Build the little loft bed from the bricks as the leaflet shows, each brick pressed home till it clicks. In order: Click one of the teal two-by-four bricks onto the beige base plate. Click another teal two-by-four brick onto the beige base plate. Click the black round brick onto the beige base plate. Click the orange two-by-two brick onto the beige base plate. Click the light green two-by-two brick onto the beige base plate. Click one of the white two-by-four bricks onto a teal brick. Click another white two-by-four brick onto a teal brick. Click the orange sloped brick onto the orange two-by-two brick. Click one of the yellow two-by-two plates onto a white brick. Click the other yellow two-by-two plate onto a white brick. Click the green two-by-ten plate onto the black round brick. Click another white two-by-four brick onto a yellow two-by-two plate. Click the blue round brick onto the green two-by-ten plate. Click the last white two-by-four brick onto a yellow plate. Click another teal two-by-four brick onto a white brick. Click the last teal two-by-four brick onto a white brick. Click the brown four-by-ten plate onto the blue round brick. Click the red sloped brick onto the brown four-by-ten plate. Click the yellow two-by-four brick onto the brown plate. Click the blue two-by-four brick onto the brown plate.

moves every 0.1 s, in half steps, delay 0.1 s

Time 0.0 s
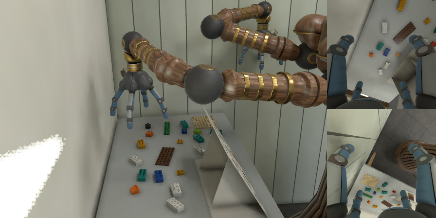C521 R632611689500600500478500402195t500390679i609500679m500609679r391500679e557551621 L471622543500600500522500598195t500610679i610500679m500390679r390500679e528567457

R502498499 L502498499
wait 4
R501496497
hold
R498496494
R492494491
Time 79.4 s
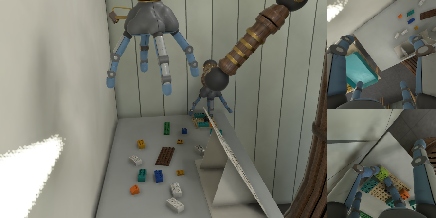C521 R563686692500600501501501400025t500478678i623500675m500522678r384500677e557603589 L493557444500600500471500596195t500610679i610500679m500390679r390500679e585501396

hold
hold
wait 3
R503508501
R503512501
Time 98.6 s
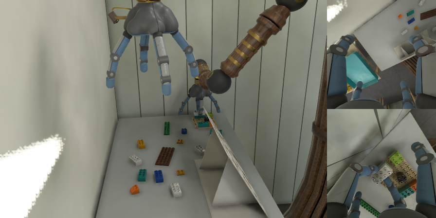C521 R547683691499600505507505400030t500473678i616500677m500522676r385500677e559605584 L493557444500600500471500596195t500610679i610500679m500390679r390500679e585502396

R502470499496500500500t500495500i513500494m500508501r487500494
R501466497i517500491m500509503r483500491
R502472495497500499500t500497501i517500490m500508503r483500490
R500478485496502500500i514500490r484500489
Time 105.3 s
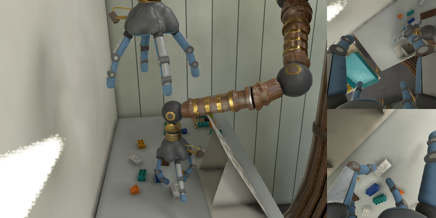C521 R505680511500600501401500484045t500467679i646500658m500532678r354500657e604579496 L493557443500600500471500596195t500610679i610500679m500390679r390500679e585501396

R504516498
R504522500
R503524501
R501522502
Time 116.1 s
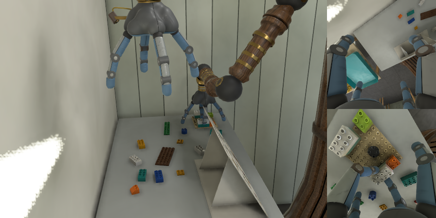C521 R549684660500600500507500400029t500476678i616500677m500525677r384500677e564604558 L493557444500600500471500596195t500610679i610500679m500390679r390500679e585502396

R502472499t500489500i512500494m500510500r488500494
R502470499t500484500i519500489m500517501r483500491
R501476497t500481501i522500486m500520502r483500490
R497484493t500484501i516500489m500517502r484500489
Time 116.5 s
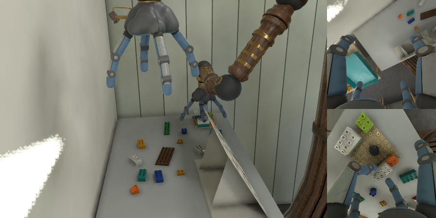C521 R549679660499600500507500400049t500466678i627500672m500534677r374500672e563603557 L493556444500600500471500596195t500610679i610500679m500390679r390500679e585501396

R487484475i511500492r487500490e503494477
R476482454500498500500i506500495m500505500r491500492
R462482427500494500500r495500495
R451486408499492498500i502500498
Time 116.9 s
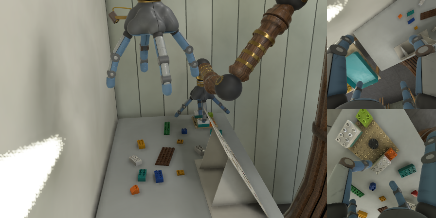C521 R546675654499600500508500400081t500450679i644500659m500550679r357500660e563601552 L493557444500600500471500596195t500610679i610500679m500390679r390500679e585501396

R445490400499492498500e517470422
R447492399500492500500e523472426
R448494401500490500500r499500500e523470430
R448496401498490501500e521468435
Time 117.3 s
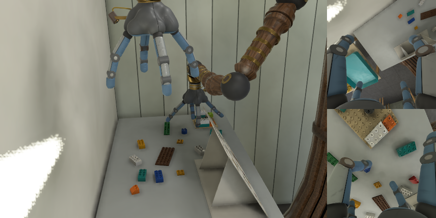C521 R534673633500600501514501401081t500450679i643500660m500551679r355500658e567595535 L493557443500600500471500596195t500610679i610500679m500390679r390500679e585501396

R446496402498492501500e522470442
R445496400499492498500e521470446
R443498401500490500500e522472452
R445498400498490501500e520472458
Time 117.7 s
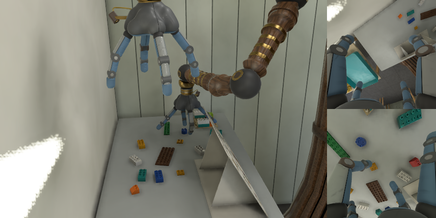C521 R522672611500600501520501402082t500450679i644500660m500551679r354500657e573588521 L493557443500600500471500596195t500610679i610500679m500390679r390500679e585501396

R446498402498490501500e518474463
R446498402498490501500e515476467
R446500402500490500500
R446502402500490500500
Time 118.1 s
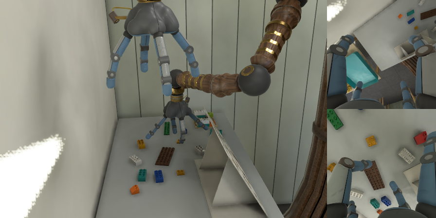C521 R510672588500600500528500404082t500450679i644500660m500551679r354500657e578582512 L493557443500600500471500596195t500610679i610500679m500390679r390500679e585501396

R446502402498490501500
R446502402498490501500e503484488
R446502402499490503500
R446504402499490503500
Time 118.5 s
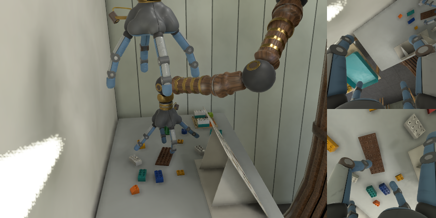C521 R497672566500600500535500406082t500450679i644500660m500551679r354500657e579577507 L493557443500600500471500596195t500610679i610500679m500390679r390500679e585501396

R446504402498490501500
R445506404498490501500
R445506404498492501500
R447508403499492503500e473494513
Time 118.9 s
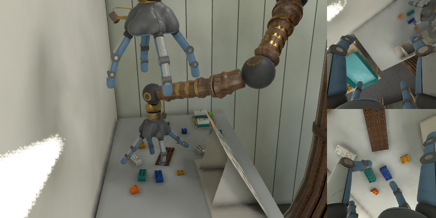C521 R485674544500600500542500409082t500450679i644500660m500551679r354500657e577573505 L493557443500600500471500596195t500610679i610500679m500390679r390500679e585501395

R447508403499492503500e467496519
R450512404498492501500
R452514414498492501500
R461516430499494503500
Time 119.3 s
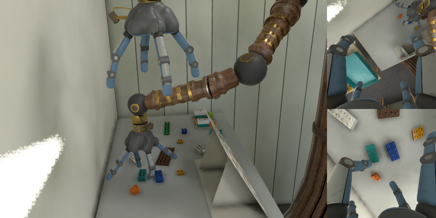C521 R473676522501600501547500412082t500450679i644500660m500551679r354500657e571571508 L493557443500600500471500596195t500610679i610500679m500390679r390500679e585501395

R477512460497496503500
R493508485
hold
R503500503
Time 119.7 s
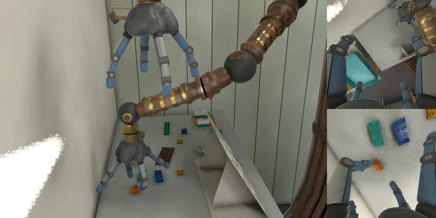C521 R467679511500600501550501414082t500450679i644500660m500551679r354500657e565570513 L493557443500600500471500596195t500610679i610500679m500390679r390500679e585501395

hold
hold
R502500504
hold
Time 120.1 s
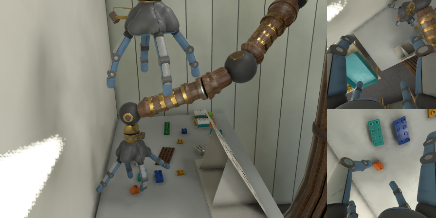C521 R467679511499600500550500414082t500450679i644500660m500551679r354500657e565570513 L493557443500600500471500596195t500610679i610500679m500390679r390500679e585501395

hold
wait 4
R502498504
hold
hold
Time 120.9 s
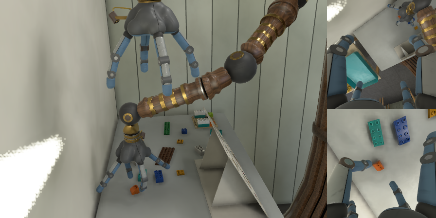C521 R467679511500600500550500414082t500450679i644500660m500551679r354500657e565570513 L493557443500600500471500596195t500610679i610500679m500390679r390500679e585501395

hold
R503504503
R505510502
R505516502
R504520500
